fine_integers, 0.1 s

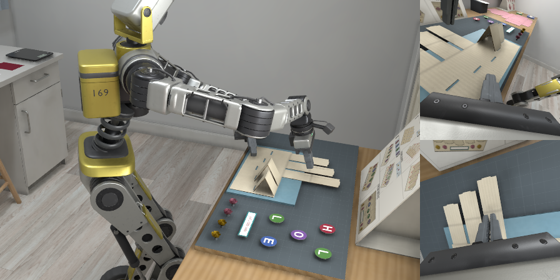R 557 -214 78, 30 -3 -95, -52 -85 -13, 4. L 434 -34 40, -13 -89 -44, -99 15 -1, 0. Base. Camera -120 -1441 817, 24 86 -44, 97 -26 3
55726,-21408,7820,-29331,8513,-4597,395,43443,-3447,3961,13919,-16348,8825,0,0,0,0

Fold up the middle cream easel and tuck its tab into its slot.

60184,-24199,7326,-28831,8256,-3947,697,43226,-3211,2400,14201,-16544,8499,0,-9,11,2
